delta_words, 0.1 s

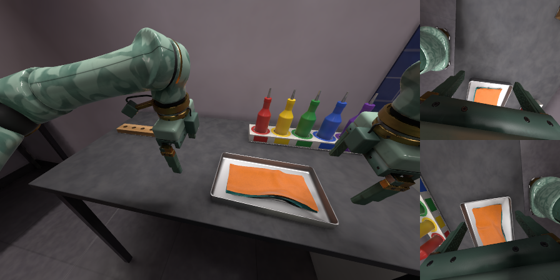R 298 230 211, 5 98 20, -21 20 -96, 107. L -65 230 290, 6 98 21, 21 -21 95, 107. Base. Camera 1232, 0 57 82, 100 0 0

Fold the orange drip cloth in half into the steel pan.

R right 11 up 15 away 1 tipnear 1 open 3 L left 35 up 15 away 9 tipnear 1 ccw 1 tipleft 1 open 3 B500500500
